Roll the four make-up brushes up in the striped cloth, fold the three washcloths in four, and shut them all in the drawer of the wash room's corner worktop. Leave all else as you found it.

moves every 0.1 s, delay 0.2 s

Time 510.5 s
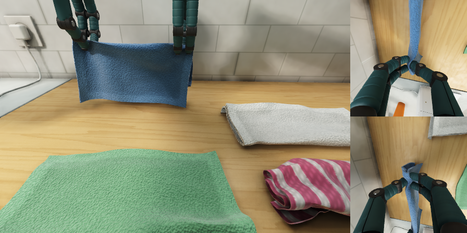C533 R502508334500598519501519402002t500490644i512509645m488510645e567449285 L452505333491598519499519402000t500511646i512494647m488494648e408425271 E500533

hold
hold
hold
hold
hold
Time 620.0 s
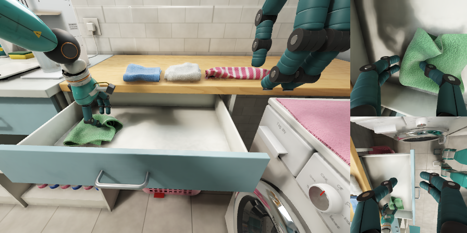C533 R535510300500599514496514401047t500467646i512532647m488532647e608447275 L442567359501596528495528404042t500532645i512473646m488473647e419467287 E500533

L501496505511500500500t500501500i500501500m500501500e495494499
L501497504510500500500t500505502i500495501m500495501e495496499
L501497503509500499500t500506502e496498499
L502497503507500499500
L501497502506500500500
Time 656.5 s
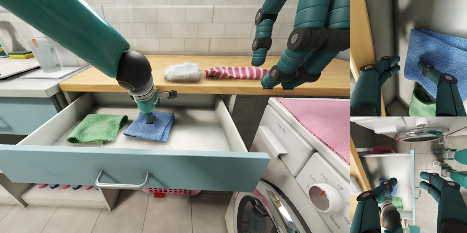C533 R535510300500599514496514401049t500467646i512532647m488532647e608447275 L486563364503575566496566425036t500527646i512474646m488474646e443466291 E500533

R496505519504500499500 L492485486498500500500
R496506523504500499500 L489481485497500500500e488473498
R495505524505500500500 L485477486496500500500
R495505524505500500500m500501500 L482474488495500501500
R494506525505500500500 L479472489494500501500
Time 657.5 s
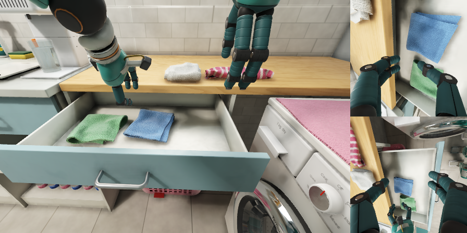C533 R530515323502596529495529404084t500449646i512550647m488550647e599452281 L471540352503583556496556417036t500527646i512474646m488474646e425441286 E500533

R490511526508500500500 L477476493493500501500e475488485
R489510527510500499500 L476476494493500500500
R488512526510500499500 L476479494493500500500
R488510526510500500500 L477477495494500501500
R488511526509500500500 L480481495494500501500
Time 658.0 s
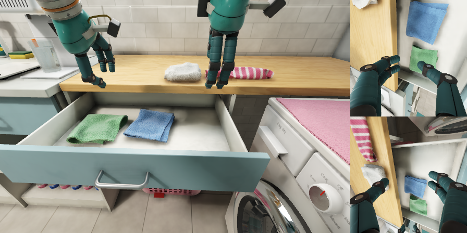C533 R525520338502591542496542409084t500449646i512550647m488550647e592456285 L458526347503589545496545411036t500527646i512474646m488474646e412432278 E500533

R489512526509500500500 L483485496495500500500
R489512526509500500500 L489490498497500500500
R489511526509500500500 L494495499
R491510524507500499500
R494510522505500499500
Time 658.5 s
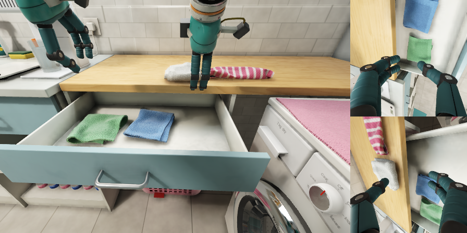C533 R518526353503582557496557418084t500449646i512550647m488550647e583463288 L448517345502593536496536407036t500527646i512474646m488474646e405428272 E500533

R496510520503500500500
R497510518
R498508516 L500500500
R498507516
R499507514
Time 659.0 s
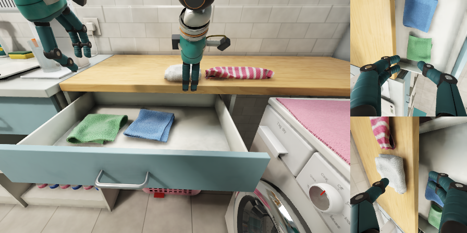C533 R515531365503578563496563422084t500449646i512550647m488550647e575468289 L448516344502593536496536407036t500527646i512474646m488474646e404428271 E500533

R499506511
R499504507
R499502503
hold
hold
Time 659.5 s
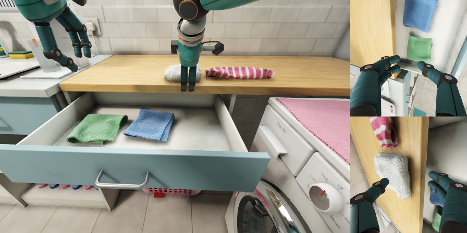C533 R514535372503578563496563423084t500449646i512550647m488550647e569471290 L448516344502593536496536407036t500527646i512474646m488474646e404428271 E500533

R500502501
R500504502
R498507502
R497509503
R496511504
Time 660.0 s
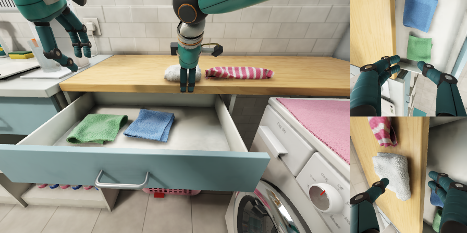C533 R514536373503577563496563423084t500449646i512550647m488550647e569472290 L447516344502593536496536407036t500527646i512474646m488474646e404428271 E500533

R497512505
R498511503
R498509502
R499507501
R500506500
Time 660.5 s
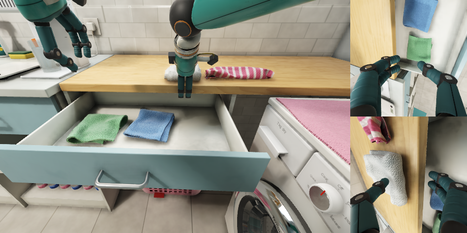C533 R512542375503577563496563423084t500449646i512550647m488550647e564476289 L448516344502593536496536407036t500527646i512474646m488474646e404428271 E500533

R500506500
R500505501
R500504500
R500503500
hold
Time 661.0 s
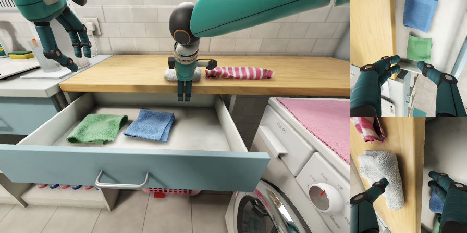C533 R512545375503577563496563423085t500448645i512550647m488550647e563478289 L447516344502593536496536407036t500527646i512474646m488474646e404428271 E500533

hold
hold
R501500499t500506500i500495500m500495500
R500500498
R500499497e502495501
R500499496i500495500m500495500
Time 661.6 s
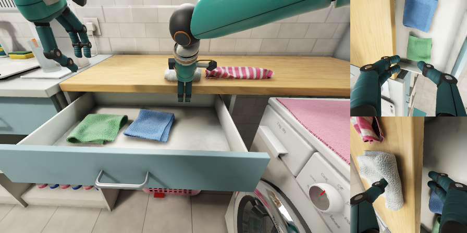C533 R512545375503577564496564423083t500448645i512548647m488548647e563478289 L447516344502593536496536407036t500527646i512474646m488474646e404428271 E500533

R500498496t500500501i500495500m500495500
R499498496t500499500i500495500m500495500
R499498496i500495500m500495500
R500497497t500501500i500495500m500495500
R500497498i500495500m500495500
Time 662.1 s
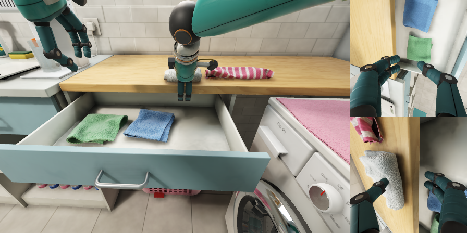C533 R512544372503577563496563423076t500448645i512541647m488541647e565477289 L448516344502593536496536407036t500527646i512474646m488474646e404428271 E500533

R500498498i500495500m500495500
R500498497i500495500m500495500
R500498497i500495500m500495500
R499498497i500495500m500495500
R499498497i500495500m500495500
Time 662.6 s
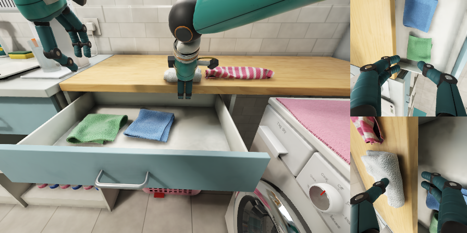C533 R512543371503577563496563423068t500449646i512534647m488534647e566476289 L448516344502593536496536407036t500527646i512474646m488474646e404428271 E500533

R500498498i500495500m500495500
R501498498i500494500m500495500
R500498497i500494500m500495500
R500498497499500500500i500494500m500495500
R500498498i500494500m500495500
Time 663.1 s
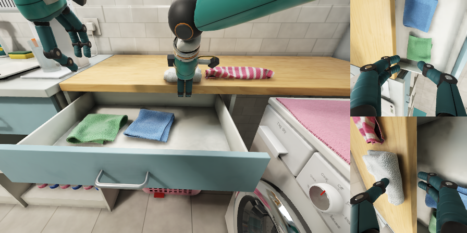C533 R512542369503577563496563423061t500449646i512526647m488527647e567475289 L448516344502593536496536407036t500527646i512474646m488474646e404428271 E500533

R500498498i500494500m500495500
R499498497i500494500m500495500
R499498497i500494500m500495500
R499498497499500500500i500494500m500494500
R500498498i500494500m500494500
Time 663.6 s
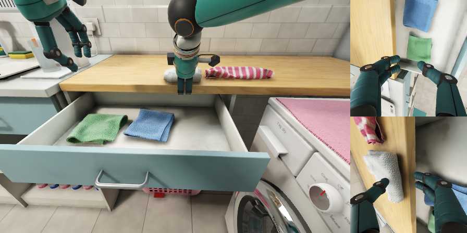C533 R512541368503578562496563422053t500449646i512518647m488520647e568474289 L448516344502593536496536407036t500527646i512474646m488474646e404428271 E500533

R500498498i500494500m500494500
R500498498i500494500m500494500
R500497499499500500500i500494500m500494500
Ri500494500m500494500
R500499501m500494500
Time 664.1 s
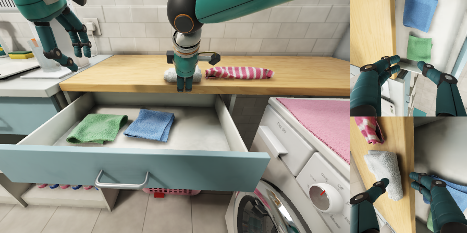C533 R512540367503579562496562421044t500449646i512509647m488511647e569473289 L448516344502593536496536407036t500527646i512474646m488474646e404428271 E500533

Rt500505500i500498499m500498499
R500500500t500510500i500495498m500496498
Rt500507500i500499500m500498500
Rt500505500
Rt500505500
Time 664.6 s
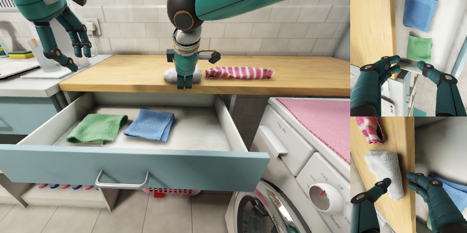C533 R512539367503579561496561421031t500455646i512503646m488505646e569472289 L448516344502593536496536407036t500527646i512474646m488474646e404428271 E500533

Rt500505500i500501500
Rt500505500i500497500m500496500
Rt500505500
Rt500505500
Rt500505500
Rt500505500
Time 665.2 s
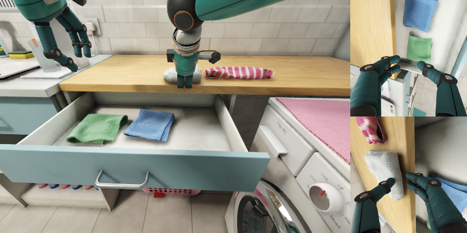C533 R512539367503579561496561421022t500463646i512502647m488502647e569472289 L448516344502593536496536407036t500527646i512474646m488474646e404428271 E500533

Rt500505500
Rt500505500
Rt500506500
Rt500505500
Rt500506500
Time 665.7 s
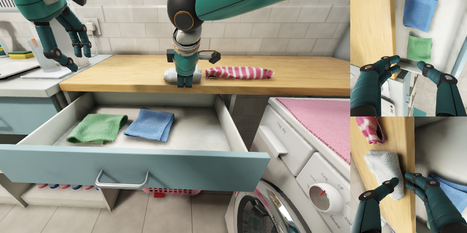C533 R512539367503579561496561421012t500471646i512501647m488501647e569472289 L448516344502593536496536407036t500527646i512474646m488474646e404428271 E500533

Rt500506500
Rt500506500
Rt500506500
Rt500506500
Rt500506500
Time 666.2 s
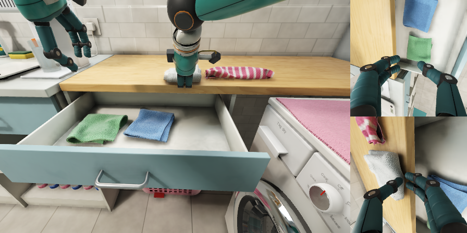C533 R512539367503579561496561421004t500480646i512501647m488501647e569472289 L448516344502593536496536407036t500527646i512474646m488474646e404428271 E500533

Rt500506500
Rt500506500
Rt500506500
Rt500506500
Rt500506500
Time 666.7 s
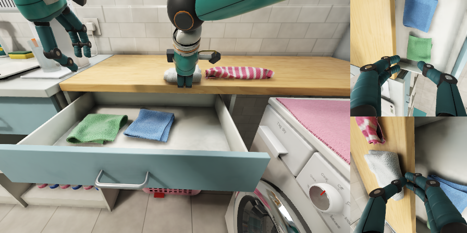C533 R512539367503579561496561421000t500489646i512501647m488501647e569472289 L448516344502593536496536407036t500527646i512474646m488474646e404428271 E500533

Rt500507499
Rt500503499i500503499m500503499
Ri500502499m500502499
hold
Rt500502499
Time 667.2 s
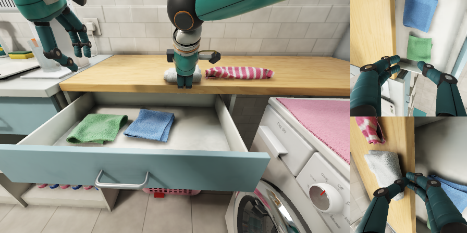C533 R512539367503579561496561421000t500493646i512503647m488503647e569472289 L448516344502593536496536407036t500527646i512474646m488474646e404428271 E500533

Rt500503498i500498499m500498499
Rt500503499
hold
Rt500503499
Rt500502499
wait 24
R501495499501500500500t500500499i500501500m500501500
R501491497503500500500t500487502i500513502m500513502
R501489498t500472501i500526501m500526501
R501489499t500469500i500529500m500529500
R500490502t500474499i500527499m500527499
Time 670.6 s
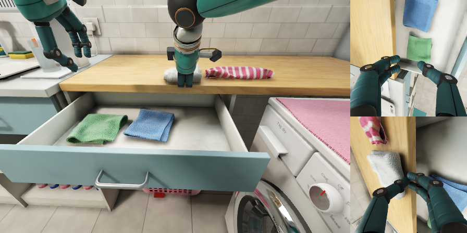C533 R512538366503578562496562422000t500494645i512505647m488505647e571471289 L448516344502593536496536407036t500527646i512474646m488474646e404428271 E500533

R500493504
R500495505t500493499i500510499m500510499
R500497505
R500499504
R500500504
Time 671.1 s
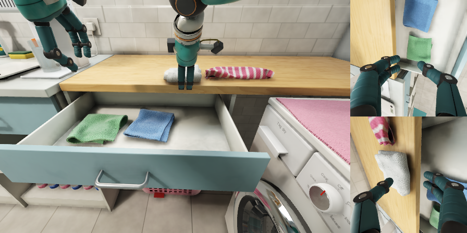C533 R512533367503578563496563423066t500457646i512541647m488541647e571469290 L447516344502593536496536407036t500527646i512474646m488474646e404428271 E500533

R500500504
R500501504
R499502503
R500502503
R500503504
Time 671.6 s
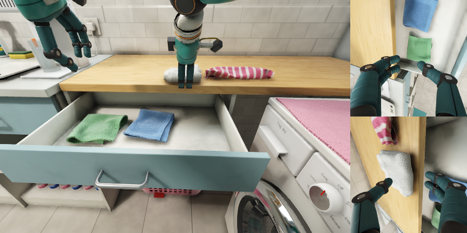C533 R512532370503577563496563423069t500457645i512543647m488543647e569469290 L448516344502593536496536407036t500527646i512474646m488474646e404428271 E500533

R500503503
R500504503
R501505503
R500507502
R500508502
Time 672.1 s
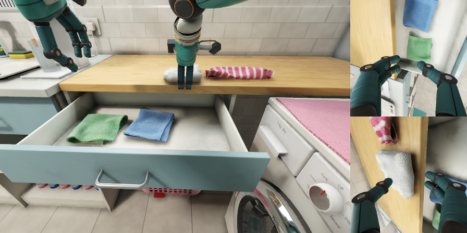C533 R512534371503577563496563423069t500457645i512543647m488543647e568471290 L448516344502593536496536407036t500527646i512474646m488474646e404428271 E500533

R500510502
R500510501
R500510501
R500509501
R500508500
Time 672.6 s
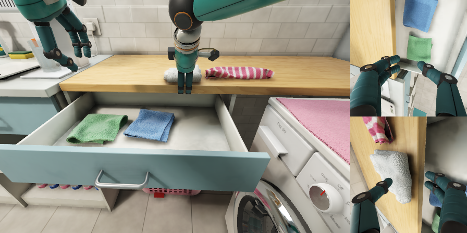C533 R512539372503577563496563423069t500457645i512543647m488543647e566474289 L448516344502593536496536407036t500527646i512474646m488474646e404428271 E500533

R500507500
R500507500
R500506500
R500504499
R500502498
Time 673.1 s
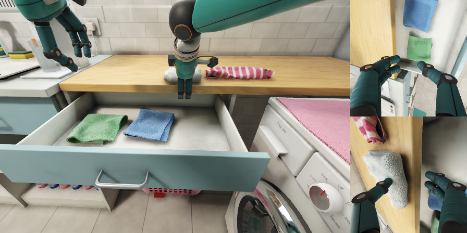C533 R512543373503577563496563423069t500457645i512543647m488543647e565476289 L448516344502593536496536407036t500527646i512474646m488474646e404428271 E500533

R500501496
R500500494
R500500492
R500500492t500503500
R500500491
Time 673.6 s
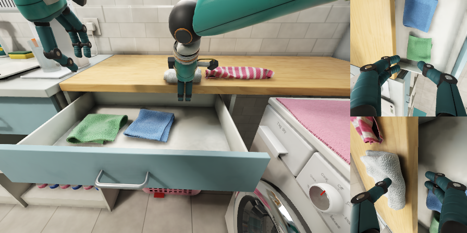C533 R512544371503577563496563423071t500455645i512543647m488543647e566477289 L447516344502593536496536407036t500527646i512474646m488474646e404428271 E500533

R500500491
R499500492t500504500
R499500492
R499501492e503496500
R500501492
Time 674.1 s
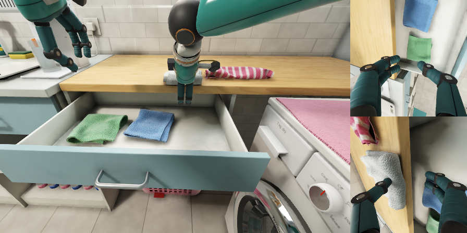C533 R512544366503577563496563423071t500455645i512543647m488543647e569476289 L448516344502593536496536407036t500527646i512474646m488474646e404428271 E500533

R500500492t500504500
R500501493
R499501495
R499500497
hold
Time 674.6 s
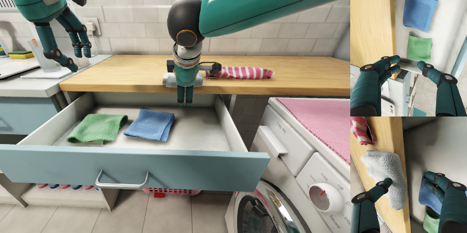C533 R512544362503577563496563423069t500456645i512543647m488543647e571475289 L448516344502593536496536407036t500527646i512474646m488474646e404428271 E500533

R500500500
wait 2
R500499500t500506500i500495500m500495500
R500497500t500505500
R500496501501500500500t500505500i500495500m500495500
R500497502t500505500i500495500m500495500
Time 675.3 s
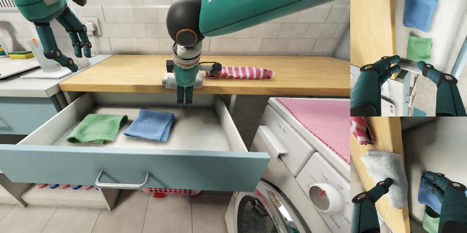C533 R512544361503577563496563423068t500457646i512542647m488542647e572474289 L448516344502593536496536407036t500527646i512474646m488474646e404428271 E500533

R500498503501500500500t500505500i500495500m500495500
R500498503502500500500t500505500i500495500m500495500
R500499502t500505500i500495500m500495500
R501499502502500500500t500505500i500495500m500495500
R501499503502500500500t500505500i500495500m500495500
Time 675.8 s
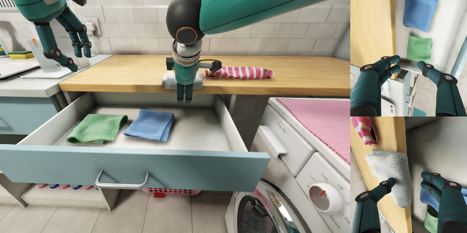C533 R512542362503576565496565424052t500464646i512534647m488534647e572474289 L448516344502593536496536407036t500527646i512474646m488474646e404428271 E500533

R500499503502500500500t500505500i500495500m500495500
R500498502502500500500t500506500i500495500m500495500
R500498502502500500500t500506500i500495500m500495500
R500498503502500499500t500506500i500495500m500495500
R500499503502500499500t500506500i500495500m500495500
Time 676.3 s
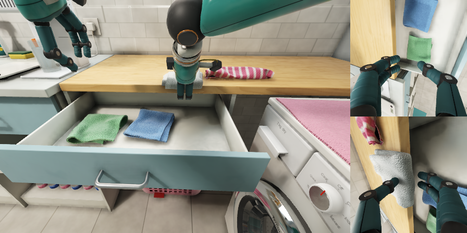C533 R512541364503573568496568427038t500471646i512526647m488526647e572474289 L447516344502593536496536407036t500527646i512474646m488474646e404428271 E500533

R500498502502500500500t500506500i500495500m500495500
R500498502502500500500t500506500i500495500m500495500
R500498502502500500500t500506500i500495500m500495500
R500499502502500500500t500507499i500495500m500495500
R500499502t500507499i500495500m500495500
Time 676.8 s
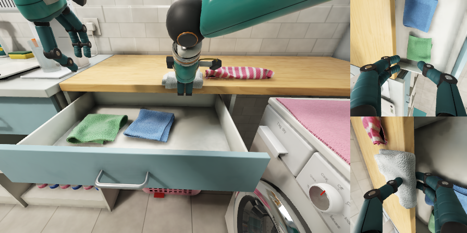C533 R512540365504571571497571429023t500479646i512519647m488519647e572474289 L448516344502593536496536407036t500527646i512474646m488474646e404428271 E500533

R500498502501500500500t500507500i500495500m500495500
R500497502t500506500i500494500m500494500
R501498502t500507500i500494500m500494500
Rt500508499i500493500m500494500
R500499501t500503498i500493499m500493499
